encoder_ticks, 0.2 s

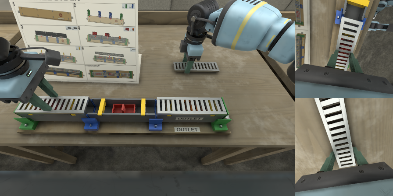R joints 120 21 -96 62 -88 84 -49, 649 -172 18, 1 0 -100, -100 1 -1, 55. L joints 122 63 -80 128 97 -99 -25, 403 274 111, 0 1 -100, -100 0 0, 34. Torso joints 351. Base. Head 0 56. Camera 204 0 419, 56 0 -83, 0 -100 0
3417,2291,958,2749,1047,3005,1491,55,3439,2769,1138,3506,3152,925,1766,34,351,0,0,2048,2048,2686

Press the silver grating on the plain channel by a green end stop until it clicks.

3415,2290,957,2745,1049,3007,1488,45,3425,2771,1132,3510,3136,936,1765,34,350,0,0,2048,2046,2685
